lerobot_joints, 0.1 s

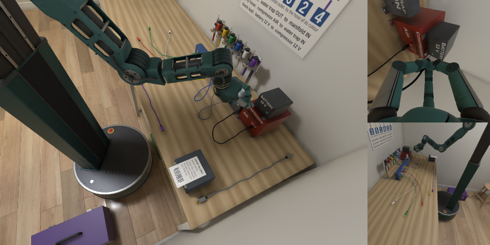R joints 0 31 79 12 -91 11, 700 30 946, 85 4 -53, 52 -26 81, 0, tips 0 -10 148, 0 0 145, -10 5 150. Torso joints 712. Base. Camera 441 -419 1432, 3 55 -84, 99 9 9
{"j1.pos": -0.2, "j2.pos": 30.5, "j3.pos": 79.2, "j4.pos": 11.5, "j5.pos": -91.1, "j6.pos": 10.7, "grip.pos": 0, "thumb_x.pos": 0.0, "thumb_y.pos": -10.3, "thumb_z.pos": 148.4, "index_x.pos": 0.4, "index_y.pos": 0.2, "index_z.pos": 144.6, "middle_x.pos": -9.5, "middle_y.pos": 5.5, "middle_z.pos": 149.6, "t1.pos": 712.4, "forward.pos": 0.0, "left.pos": 0.0, "turn_left.pos": 0.0}

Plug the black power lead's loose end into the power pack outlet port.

{"j1.pos": -1.8, "j2.pos": 32.3, "j3.pos": 76.5, "j4.pos": 9.9, "j5.pos": -85.7, "j6.pos": 16.4, "grip.pos": 24, "thumb_x.pos": 0.0, "thumb_y.pos": 17.6, "thumb_z.pos": 127.4, "index_x.pos": -26.5, "index_y.pos": -15.7, "index_z.pos": 115.6, "middle_x.pos": 26.5, "middle_y.pos": -15.5, "middle_z.pos": 111.6, "t1.pos": 712.4, "forward.pos": 0.0, "left.pos": 0.0, "turn_left.pos": 0.0}
